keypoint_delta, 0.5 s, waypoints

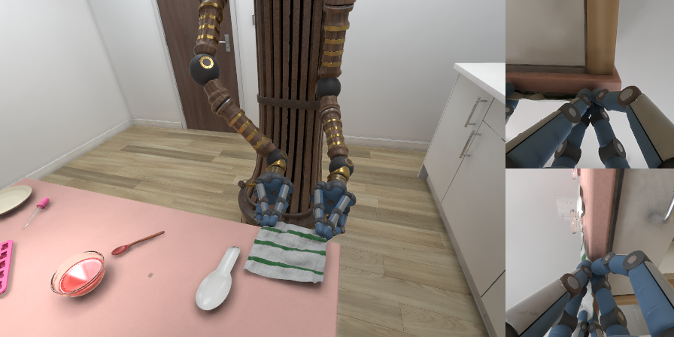R 14 508 477, -16 9 -98, 71 70 -5, 0, tips 0 -7 182, 16 1 173, 3 10 184, -11 0 184. L 153 506 433, -43 7 -90, 66 71 -26, 6, tips 0 15 179, 10 2 184, -2 -10 184, -7 3 183. Camera 1309, -4 56 83, 100 7 0

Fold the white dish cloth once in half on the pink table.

R498449504504527502505526506t500520489i496499498m497472485r527500484 L503449502492523508499531502t500487493i471498485m502529483r527497485
